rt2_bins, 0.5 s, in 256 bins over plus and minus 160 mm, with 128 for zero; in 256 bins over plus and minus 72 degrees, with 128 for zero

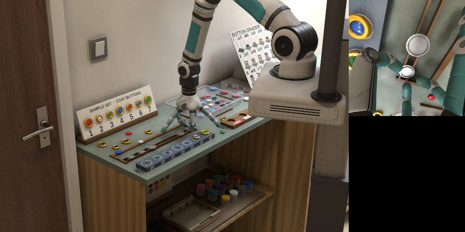R 472 -207 21, 0 0 -100, 50 -87 0, 35, tips 0 -25 133, 113 -37 129, 15 20 132, -15 20 132, -113 -37 129. Base. Camera -89 1738 955, 28 -87 -40, -95 -30 -1

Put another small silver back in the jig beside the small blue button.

0 128 128 121 128 128 128 216 128 132 128 128 128 128 125 125 128 130 125 128 128 128 128 128 128 128
